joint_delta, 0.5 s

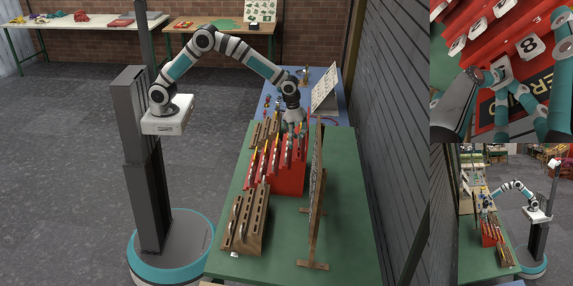R joints 8 35 87 1 44 -4, 708 -91 296, 22 -2 -98, 97 -9 22, 5, tips 0 -10 146, 90 -29 145, 6 9 146, -7 9 146, -89 -29 145. Torso joints 796. Base. Camera 569 -1501 1144, -15 83 -54, 99 15 -5

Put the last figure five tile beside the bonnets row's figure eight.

R501501502500497499495t500513492i500499500m493490493r507490493l500500500 B500500500
